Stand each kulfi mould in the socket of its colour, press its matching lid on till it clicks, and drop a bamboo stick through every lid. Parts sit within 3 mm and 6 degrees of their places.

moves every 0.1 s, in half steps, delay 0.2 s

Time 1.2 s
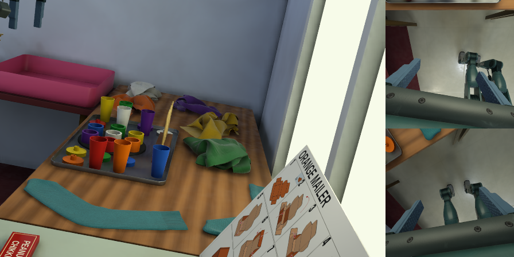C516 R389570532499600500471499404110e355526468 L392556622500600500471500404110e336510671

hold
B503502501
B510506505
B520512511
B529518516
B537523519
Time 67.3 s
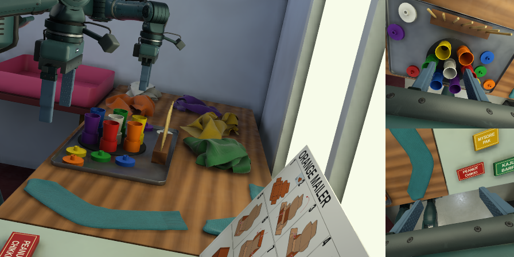C516 R448570478499600500495500400110e385535445 L479582622501600500495500400056e436536683

L465516409
L458524415
L451532422
L446540429
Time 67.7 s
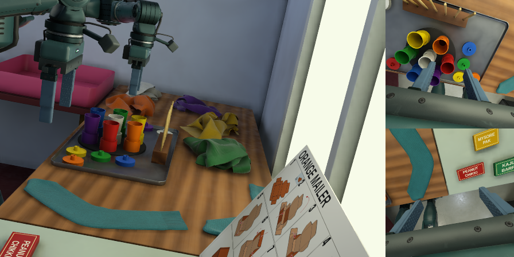C516 R448570478499600500495500400110e385535445 L471585601501600500495501400056e443538671

L448556443
L458572460e508528475
L476586479
L493594495
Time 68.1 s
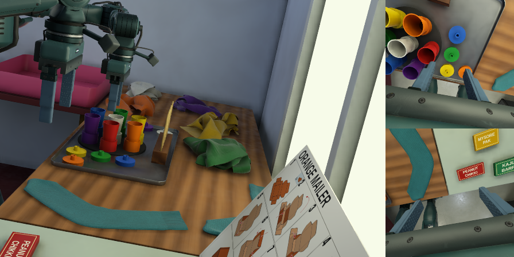C516 R447570478499600500495500400110e385535445 L460597589501600500495500400056e447543663

L502588501500500500500
L501578503
L500554500
L500530500
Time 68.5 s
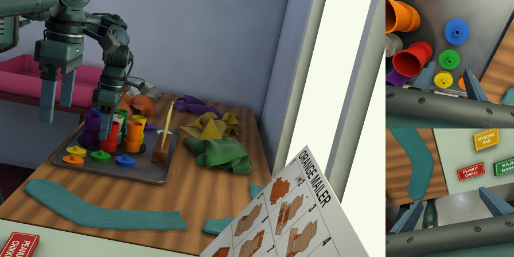C516 R448570478499600500495500400110e385535445 L459616588500600500495500400056e446553662

L500512500
L499504502
hold
L500500500
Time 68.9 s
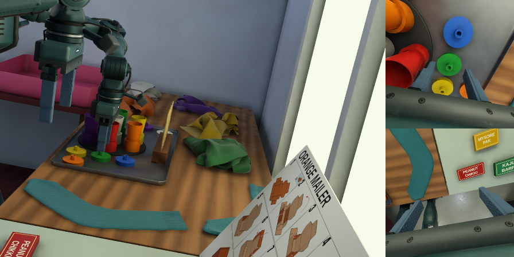C516 R448570478499600500495500400110e385535445 L459621588500600500495500400056e446555662

L500502500500500500471
L498508499
L497514501
L497520501
L499522502
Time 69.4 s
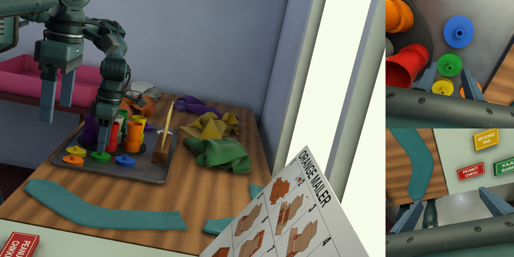C516 R448570478499600500495500400110e385535445 L459622588500600500495500400038e445556662

L500516500
L500510500
hold
hold
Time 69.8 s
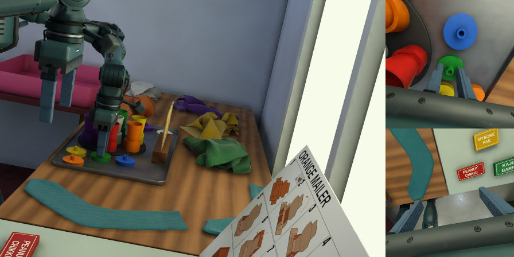C516 R448570478499600500495500400110e385535445 L459626588500600500495500400027e445558662

hold
L500500500500500500474
hold
hold
hold
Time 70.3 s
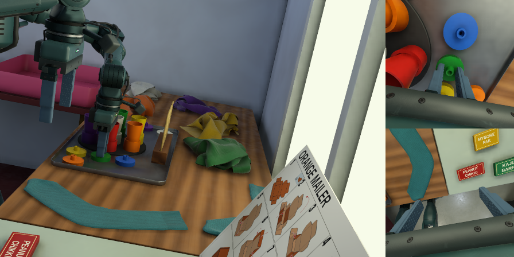C516 R448570478499600500495500400110e385535445 L459626588500600500495500400016e445558662

hold
hold
L500490500
L500474500
L500450500e506472501
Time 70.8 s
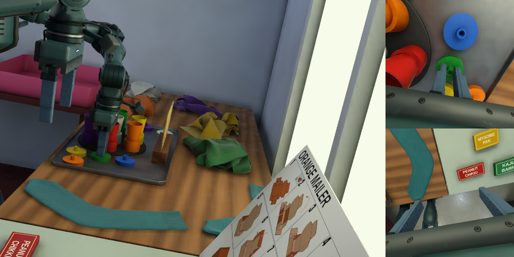C516 R448570478499600500495500400110e385535445 L459625588500600500495500400015e445558662

L501426498e508460501
L500410500e507456503
L498406504e506452507
L501414522
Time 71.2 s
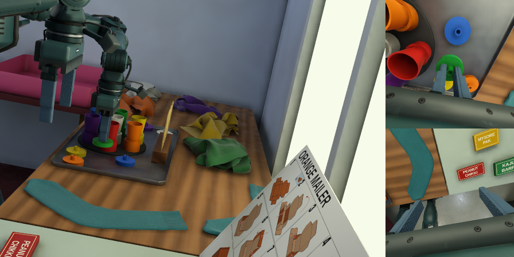C516 R448570478499600500495500400110e385535445 L459610588501600500495500400015e446550663

L507434555
L509456580
L510472593
L510484598
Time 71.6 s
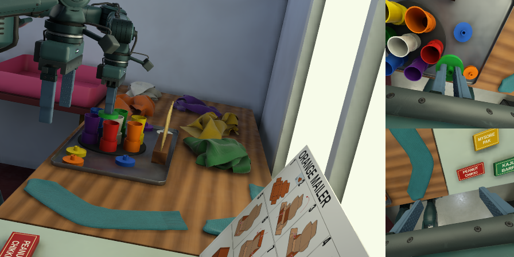C516 R448570478499600500495500400110e385535445 L460595599501600500495500400015e443543673

L510492598
L510496598
L510500598e441488562
L509504591
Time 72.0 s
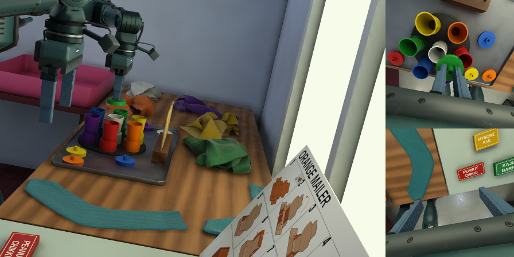C516 R448570478499600500495500400110e385535445 L462593621500600500495500400015e430541689

L509506582
L507508564
L505510539
L503508519
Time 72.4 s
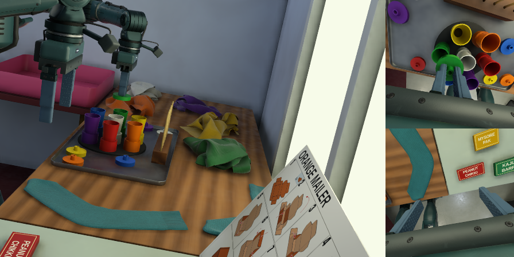C516 R448570478499600500495500400110e385535445 L464594638500600500495500400015e419540699

hold
hold
hold
L499526502
L499550502
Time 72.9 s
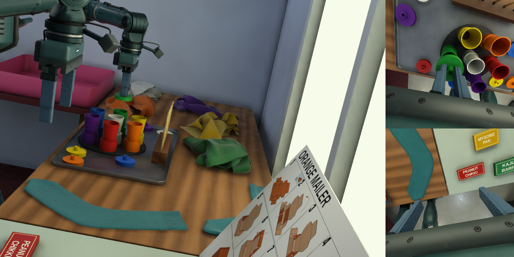C516 R448570478499600500495500400110e385535445 L464595641500600501495501400015e417541700

L499550502
L500538500
L500532500
L500530500
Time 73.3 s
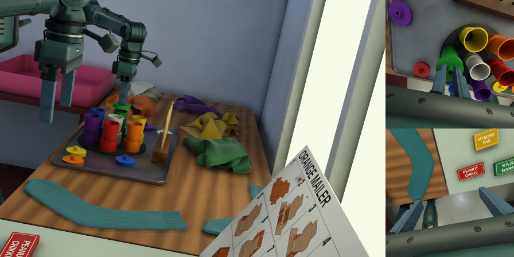C516 R448570478499600500495500400110e385535445 L464604641500600500495500400015e417544700

L500526500
L500532500
hold
L499532502
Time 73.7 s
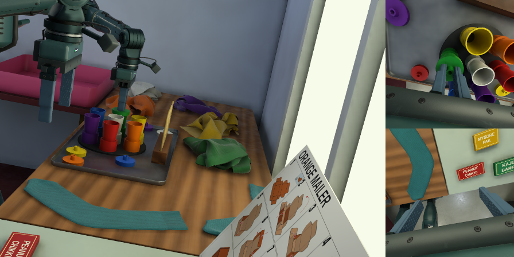C516 R447570478499600500495500400110e385535445 L464607641501600500495501400015e417545700

hold
hold
L500516500499500502511
L500498500
L500478500
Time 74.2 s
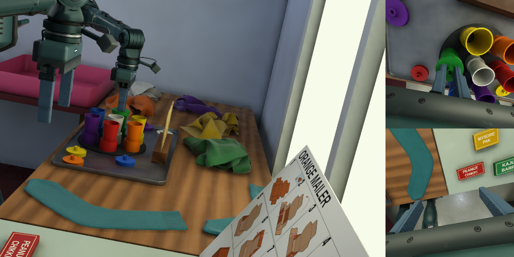C516 R447570478499600500495500400110e384535445 L464607641500600500495500400018e417545700

L500460496
L505452472e521482487
L514454443e543484471
L518474416e562492451
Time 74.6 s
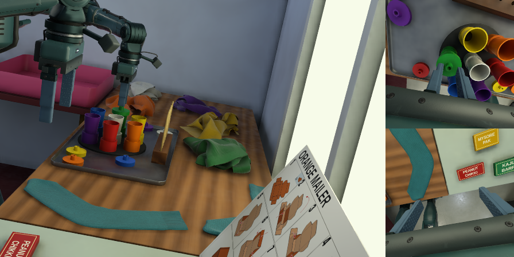C516 R447570478499600500495500400110e385535445 L465600639500600500495500400026e419543699

L519498399e571504435
L521512394e572508424
L521520394
L523524395
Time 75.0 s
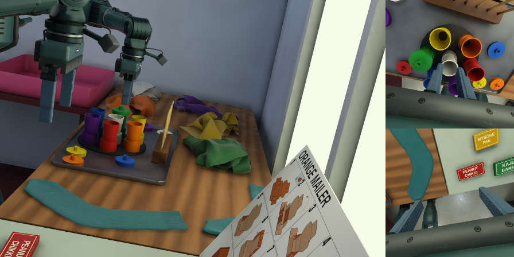C516 R448570478499600500495500400110e385535445 L469598618500600500495500400026e434543685

L522530398
L520540402
L518552412
L513566440
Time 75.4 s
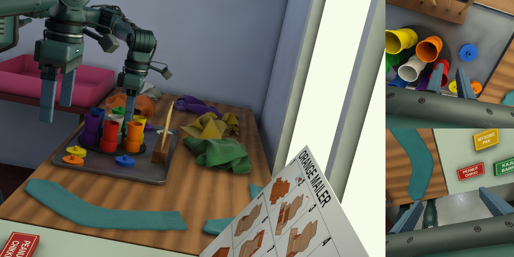C516 R448570478499600500495500400110e385535445 L474604595500600500495500400026e446547666

L505572472e504530469
L501556492
L500534500
L501516503
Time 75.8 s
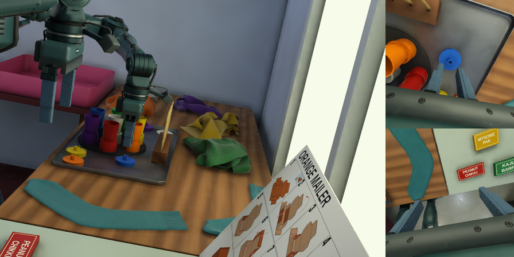C516 R448570478499600500495500400110e385535445 L475618587500600500495500400026e448553656

hold
hold
L500500500
L500502500
L500510500
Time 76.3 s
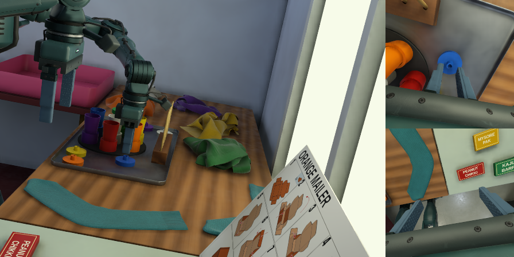C516 R448570478499600500495500400110e385535445 L476620587500600500495500400026e447554657

L500520500
L500524500
L500522500
L502516501
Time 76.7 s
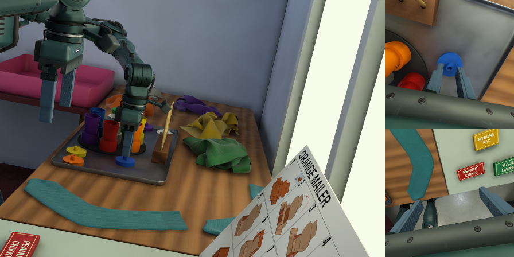C516 R448570478499600500495500400110e385535445 L476623587500600500495500400026e447556656

L502510501
L500506500
hold
hold
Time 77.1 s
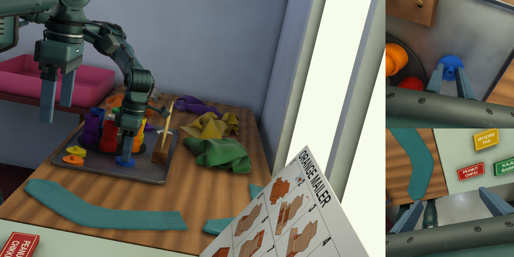C516 R448570478499600500495500400110e385535445 L476626587500600500495500400026e447558656

hold
L500500500500500500474
hold
hold
hold
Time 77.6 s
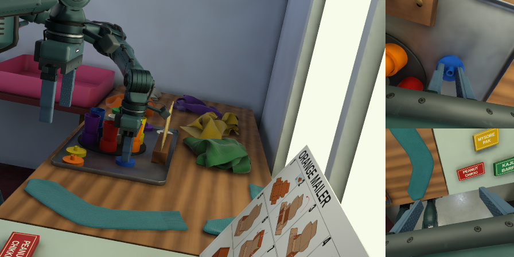C516 R448570478499600500495500400110e385535445 L476626587500600500495500400016e447558656

hold
hold
L500490500
L499474497
L501452498
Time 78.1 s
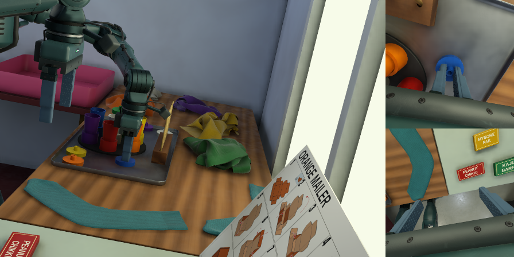C516 R448570478499600500495500400110e385535445 L476625587500600500495500400015e447557656

L500428500
L496416505e506454511
L493412512
L483422530
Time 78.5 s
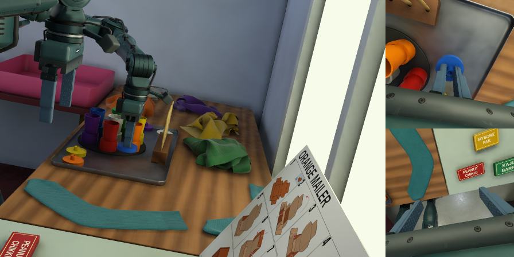C516 R448570478499600500495500400110e385535445 L475611587501600500495500400015e448550658

L468442554
L456462573
L453474580
L452482582
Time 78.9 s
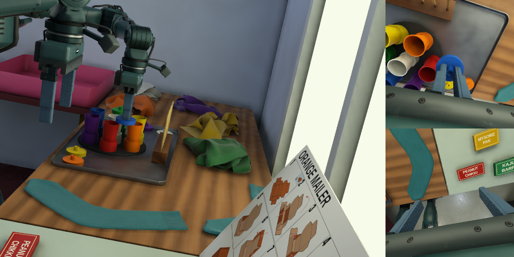C516 R448570478499600500495500400110e385535445 L469598598501600500495500400015e444544670

L452486582
L452490582e441488577
L450494581e433488576
L454498576e433490565
